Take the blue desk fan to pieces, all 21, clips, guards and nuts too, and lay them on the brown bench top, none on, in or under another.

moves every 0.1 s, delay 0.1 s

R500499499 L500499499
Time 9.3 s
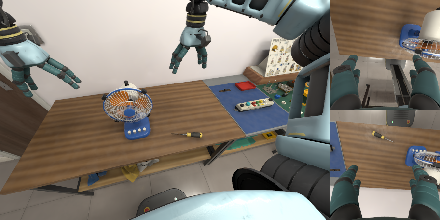C549 R523555356500600500404500471112t519434631i519566631m481566631r481434631e577515302 L406557324500600500596500529111t519566631i519434631m481434631r481566631e394515249 E482549

E510499
E532496
R501500498 L501500498 E557494
E569492
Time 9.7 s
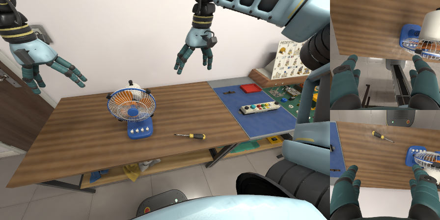C549 R532556354500600500403500477112t519434631i519566631m481566631r481434631e581515296 L413557330500600500597500523111t519566631i519434631m481434631r481566631e396515256 E486549

E559493
hold
hold
hold
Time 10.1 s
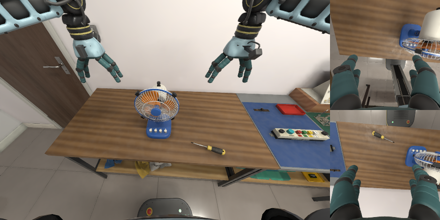C547 R559556343500600500400500499112t519434631i519566631m481566631r481434631e594515276 L437557346500600500600500501111t519566631i519434631m481434631r481566631e404515277 E499547

hold
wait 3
R500497499 L500497499
R500490499e498491502 L500490499e502492502
R500481499e498482502 L500481499e502483502
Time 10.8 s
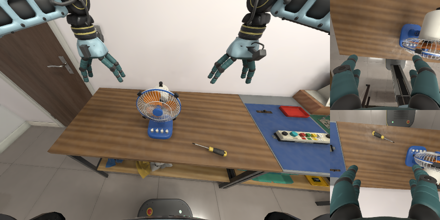C547 R561556342500600500400500501112t519434631i519566631m481566631r481434631e595515274 L440557347500600500600500499111t519566631i519434631m481434631r481566631e405515279 E500547

R500473498e498475502 L500473498e502475501
R500471498e498473502 L500471498e502473501
R500473498e499474502 L500474498e501474502
R500481499e499480502 L500481499e501480502
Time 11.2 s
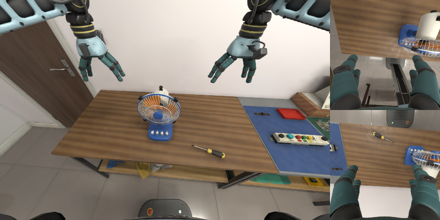C547 R561555342500600500400500501112t519434631i519566631m481566631r481434631e595516274 L440556347500600500600500499111t519566631i519434631m481434631r481566631e406516279 E500547

hold
hold
hold
hold
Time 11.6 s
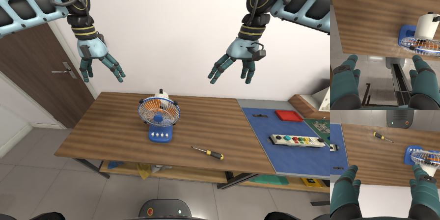C547 R561556342500600500400500501112t519434631i519566631m481566631r481434631e595515274 L440557347500600500600500499111t519566631i519434631m481434631r481566631e405515279 E500547

L500499498
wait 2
R499500498500499500500
R498500498500495501500
R496501498500490502500
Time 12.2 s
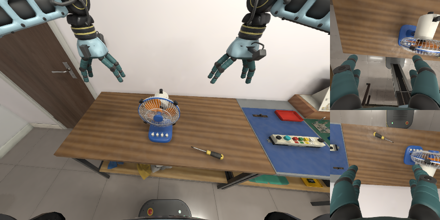C547 R561556342500600500400500501112t519434631i519566631m481566631r481434631e595515274 L440557347500600500600500499111t519566631i519434631m481434631r481566631e405515279 E500547

R495502497500484503500
R493504497499478504500
R492505496500471505500
R490505496500465506500
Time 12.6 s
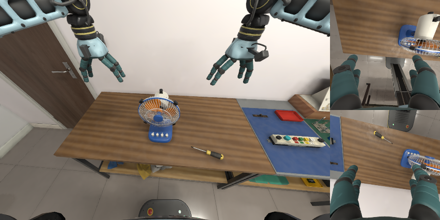C547 R559557341497600499401497485112t519434631i519566631m481566631r481434631e596517274 L440557347500600500600500499111t519566631i519434631m481434631r481566631e405515279 E500547

R489505495501460507500
R489505494502455508500
R488505494503450510500
R488505493505445511500e507519506
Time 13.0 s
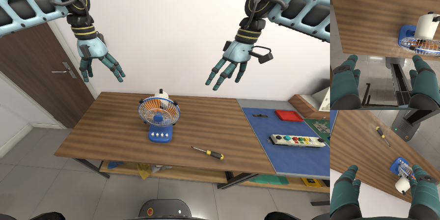C547 R556559340491600497417491445112t519434631i519566631m481566631r481434631e597520276 L440557347500600500600500499111t519566631i519434631m481434631r481566631e405515279 E500547

R489505493507441512500e508521506
R490504492510439513500e509522505
R491503492512436514500
R492501492515435515500
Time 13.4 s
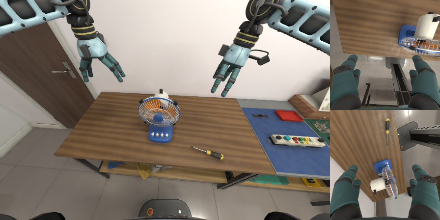C547 R552561338480598495470489405112t519434631i519566631m481566631r481434631e600526277 L440557347500600500600500499111t519566631i519434631m481434631r481566631e405515279 E500547

R494500492518433515500
R496499492520433516500
R498499492523433516500e510523500
R500498493525434516500e509523500
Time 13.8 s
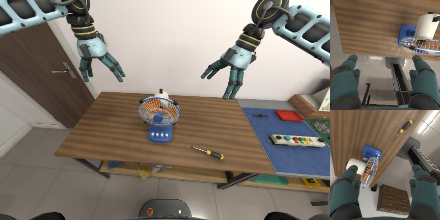C547 R549561336468595493545509411112t519434631i519566631m481566631r481434631e604532277 L440557347500600500600500499111t519566631i519434631m481434631r481566631e405515279 E500547

R502497493528435516500e509523499
R504497493530437515500e509521497
R505496493531440514500
R507495493532443513500
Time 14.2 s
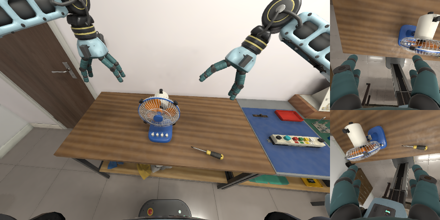C547 R549560334457590493587540472112t519434631i519566631m481566631r481434631e607540276 L440557347500600500600500499111t519566631i519434631m481434631r481566631e405515279 E500547

R508495493532445512500
R509495494532448511500e507516494
R509496494532452510500e507516494
R510496494531456509500e506515495
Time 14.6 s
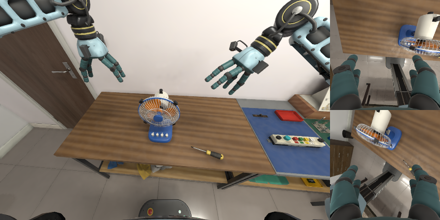C547 R551559332448585495575548545112t519434631i519566631m481566631r481434631e611545273 L440557347500600500600500499111t519566631i519434631m481434631r481566631e405515279 E500547

R510496495530460508500
R510496495528464506500
R509496495525468505500
R507496495522472504500
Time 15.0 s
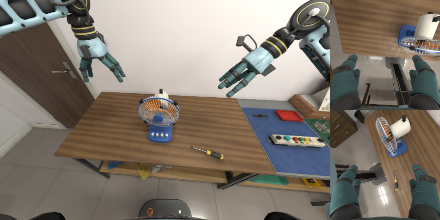C547 R555557331442582498539529587112t519434631i519566631m481566631r481434631e613549270 L440557347500600500600500499111t519566631i519434631m481434631r481566631e405515279 E500547

R506497496519477503500
R505498497516482502500
R504498497513486501500
R503499497508490501500
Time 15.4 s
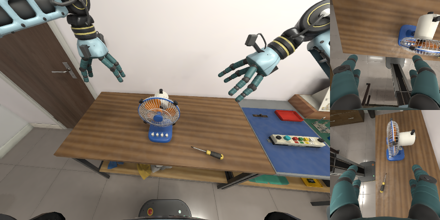C547 R557556330440580500511508599112t519434631i519566631m481566631r481434631e615551268 L440557347500600500600500499111t519566631i519434631m481434631r481566631e405515279 E500547

R502499498505494500500
hold
hold
hold
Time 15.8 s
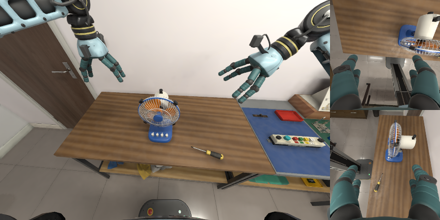C547 R558556330439579501502500600112t519434631i519566631m481566631r481434631e615551267 L440557347500600500600500499111t519566631i519434631m481434631r481566631e405515279 E500547

R499499498
hold
L500500498
L505502499501498497500
L515505501501496491500
L529508503501492484500
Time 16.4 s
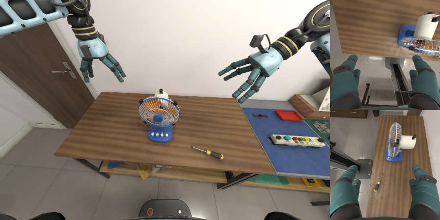C547 R558556330439579501502500600112t519434631i519566631m481566631r481434631e615551267 L440557347501600500600499499111t519566631i519434631m481434631r481566631e405515279 E500547

L543509505501488476500
L557506506499482468500e494515506
Re498503503 L569500506496476459500e492517506
L576489507491470451500e490520506
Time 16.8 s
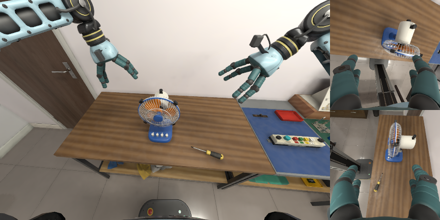C547 R558556330439579501502500600112t519434631i519566631m481566631r481434631e615551267 L456560349529596502595471515111t519566631i519434631m481434631r481566631e404519281 E500547

L578475508483463444500
L573460512473458438500
L560445518462453432500
R499499499 L540435528450451428500
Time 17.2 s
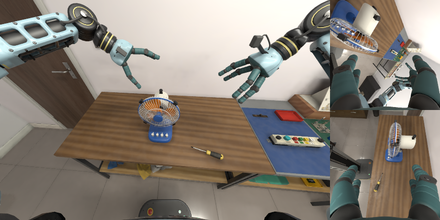C547 R558556330439579501502500600112t519434631i519566631m481566631r481434631e615552268 L483552352578562509547433557111t519566631i519434631m481434631r481566631e400526282 E500547

L513432540438450424500
L484439551427451420500
L457457560420453418500
L441480563418456419500
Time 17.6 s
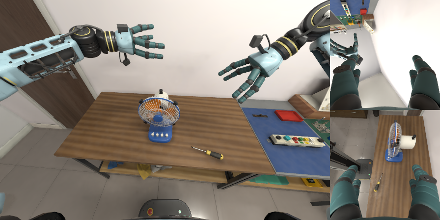C547 R558556330439579501502500600112t519434631i519566631m481566631r481434631e615552268 L490531364594508533469477592111t519566631i519434631m481434631r481566631e395536282 E500547

L440501559423458425500
L452517548429459436500
L465527535434460447500
L469535523434461451500
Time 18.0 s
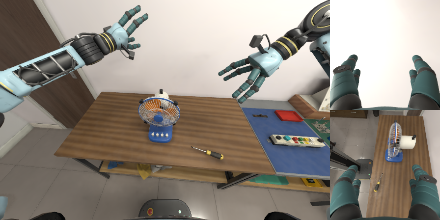C547 R558556330439580501502500600112t519434631i519566631m481566631r481434631e615552268 L470528387555494583465589530111t519566631i519434631m481434631r481566631e392543282 E500547

L463541513432458447500
L455546502429455439500
L454550488427452434500e520502516
L464550471426452434500e519508515
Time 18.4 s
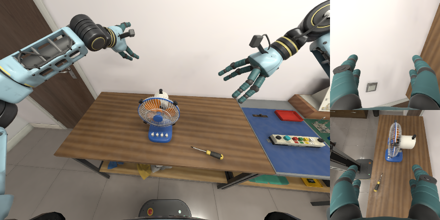C547 R558556330439579501502500600112t519434631i519566631m481566631r481434631e615552268 L458540393525535590519590460111t519566631i519434631m481434631r481566631e397542286 E500547

L479546455427456440500e517511513
L493536444429463447500e516512512
L502523440433471456500e516510511
L505511440438479464500e515509509
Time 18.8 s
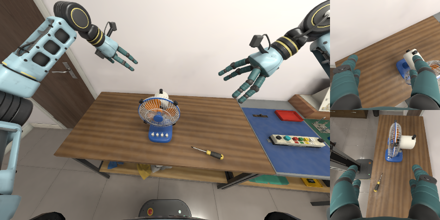C547 R558556330439579501502500600112t519434631i519566631m481566631r481434631e615552268 L449557381530580552584503446111t519566631i519434631m481434631r481566631e402545290 E500547

L505502444445486471500e514507509
L503497451454492477500e512508508
L501494460463496483500
L500494469472499488500
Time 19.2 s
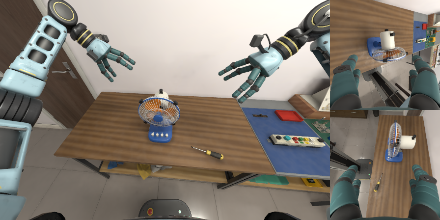C547 R558556330439579501502500600112t519434631i519566631m481566631r481434631e615552268 L451559362556583505582446481111t519566631i519434631m481434631r481566631e405548292 E500547

L499495479481500492500
L499497488
hold
hold
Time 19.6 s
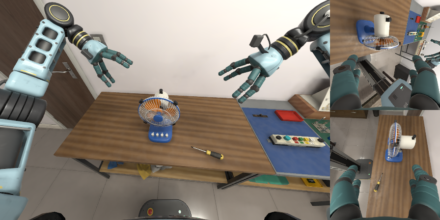C547 R558556330439579501502500600112t519434631i519566631m481566631r481434631e615552268 L451558354565575486576435498111t519566631i519434631m481434631r481566631e407550293 E500547

hold
hold
hold
L500499497
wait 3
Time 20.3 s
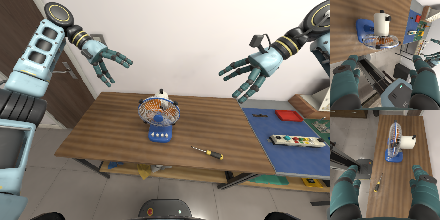C547 R558556330439579501502500600112t519434631i519566631m481566631r481434631e615552268 L451557353565575484575434498111t519566631i519434631m481434631r481566631e407550293 E500547

hold
B505505497
B515516490
B526527483
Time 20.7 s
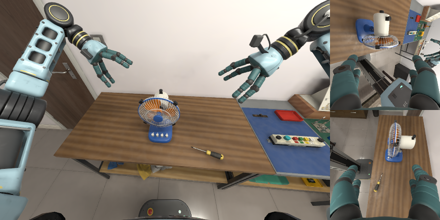C547 R558556330439579501502500600112t519434631i519566631m481566631r481434631e614552269 L451557353565575485576434498111t519566631i519434631m481434631r481566631e406550293 E500547

L494503503 B532533480
B531533481
B525526485
B513514491
